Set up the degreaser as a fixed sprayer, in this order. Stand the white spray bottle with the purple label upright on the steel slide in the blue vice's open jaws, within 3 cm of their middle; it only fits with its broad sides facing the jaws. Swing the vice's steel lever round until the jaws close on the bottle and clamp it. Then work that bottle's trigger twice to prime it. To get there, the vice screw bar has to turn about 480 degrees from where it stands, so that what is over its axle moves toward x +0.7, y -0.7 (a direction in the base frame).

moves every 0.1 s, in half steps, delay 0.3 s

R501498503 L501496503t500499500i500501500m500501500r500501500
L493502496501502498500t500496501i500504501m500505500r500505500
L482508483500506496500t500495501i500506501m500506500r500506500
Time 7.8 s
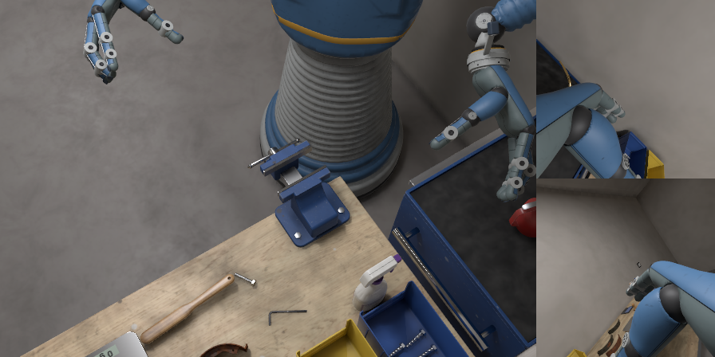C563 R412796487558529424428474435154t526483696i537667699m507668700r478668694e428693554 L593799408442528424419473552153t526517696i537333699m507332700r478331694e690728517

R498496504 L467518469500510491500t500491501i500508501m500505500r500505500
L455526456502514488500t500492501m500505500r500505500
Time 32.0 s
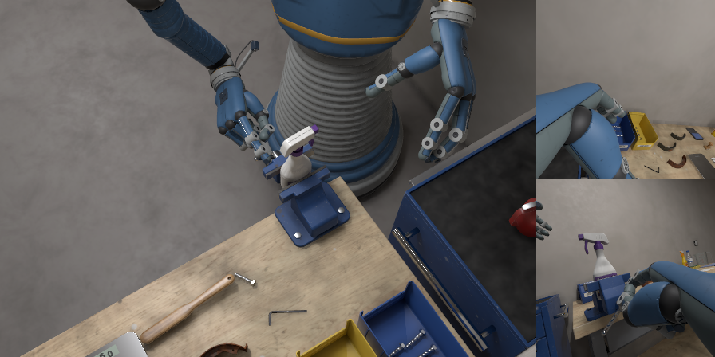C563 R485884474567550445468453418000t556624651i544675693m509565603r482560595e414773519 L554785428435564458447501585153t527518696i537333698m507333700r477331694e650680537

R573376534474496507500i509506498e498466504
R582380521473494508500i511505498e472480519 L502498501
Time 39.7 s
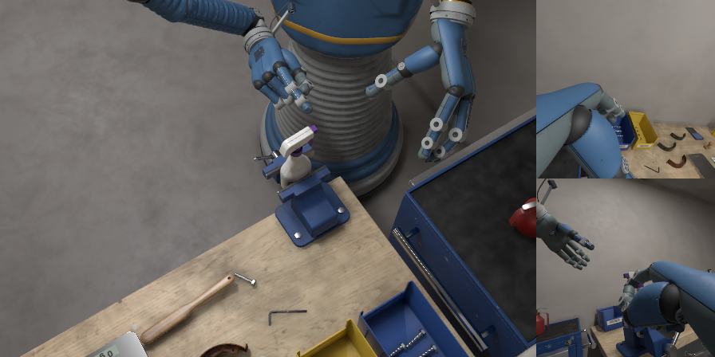C563 R510852485565542437472436429000t555611667i547675695m508561616r482558600e410771522 L554785429435564458447501585153t527518696i537333698m507333700r477331694e651680537

Rt488458494i499500500m496537505r499566508
Rt494481495i500501500m498519499r500526497
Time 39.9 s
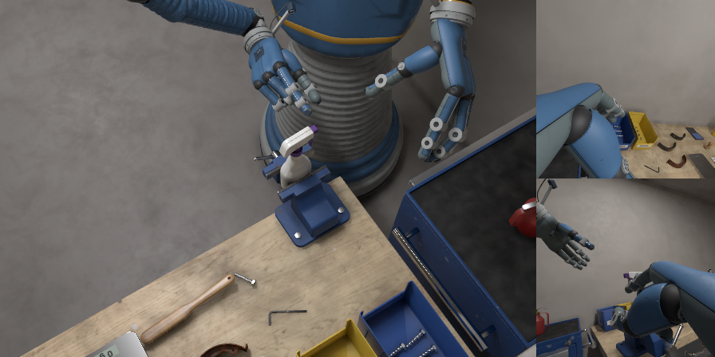C563 R510852485565542437472436429036t547563697i542670697m510580668r481559643e411771522 L554785429435564458447501585153t527518696i537333698m507333700r477331694e651680537

Rm499509500
Rr500504499
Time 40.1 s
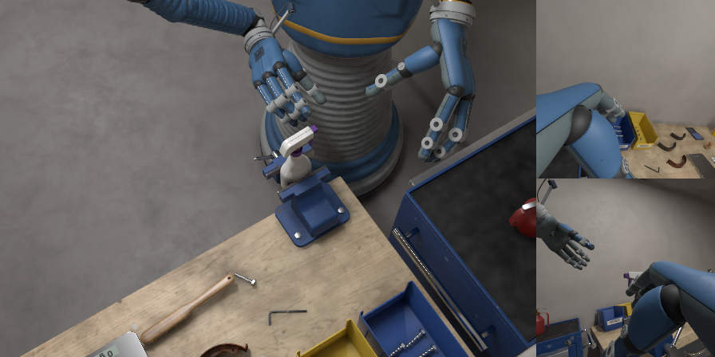C563 R510852485565542437472436429141t530494700i538666698m508656700r478653697e411771522 L554785429435564458447501585153t527518696i537333698m507333700r477331694e651680537

hold
hold
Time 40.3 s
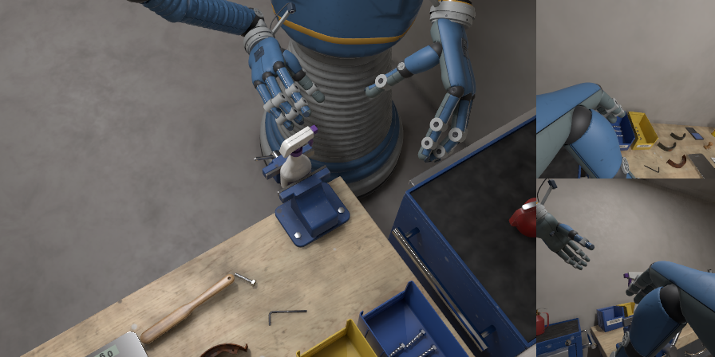C563 R510852485565542437472436429153t527485697i538667698m507660700r478665695e410771522 L554785429435564458447501585153t527518696i537333698m507333700r477331694e651680537

hold
hold
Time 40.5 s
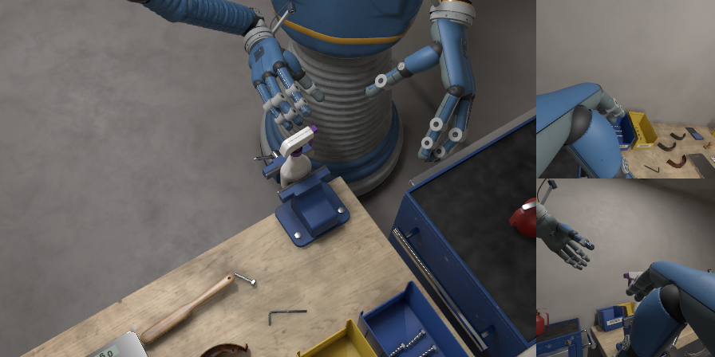C563 R510852485565542437472436429154t527483696i537667698m507667700r478668694e410772522 L554785429435564458447501585153t527518696i537333698m507333700r477331694e651680537

hold
hold
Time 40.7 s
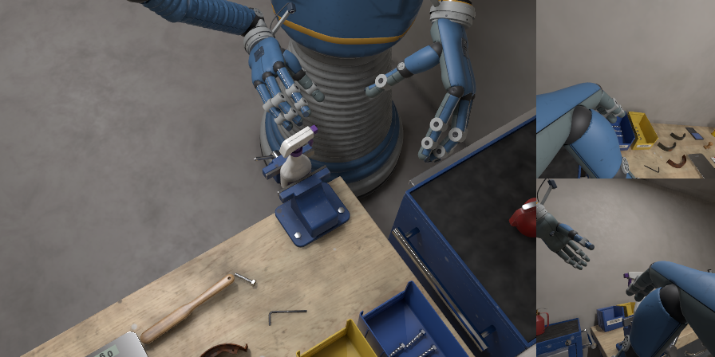C563 R510852485565542437472436429154t526483696i537667698m507667700r478669694e410772522 L554785429435564458447501585153t527518696i537333698m507333700r477331694e651680537

hold
hold
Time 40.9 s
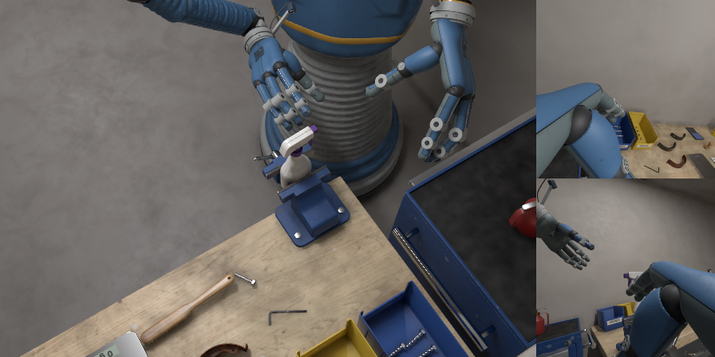C563 R510852485565542437472436429154t526483696i537667698m507667700r478669694e410771522 L554785429435564458447501585153t527518696i537333698m507333700r477331694e651680537

hold
hold
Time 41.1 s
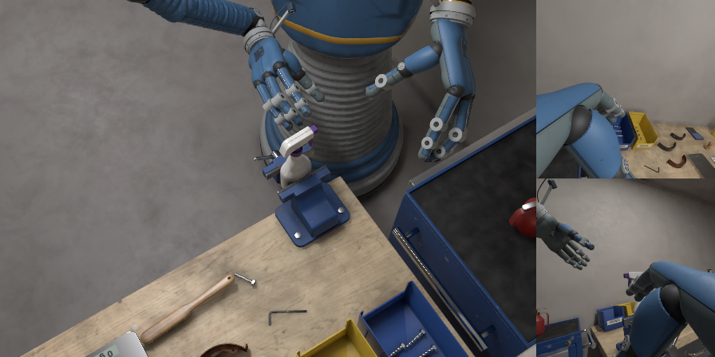C563 R510852485565542437472436429154t526483696i537667698m507667700r478669694e410771522 L554785429435564458447501585153t527518696i537333698m507333700r477331694e651680537

done
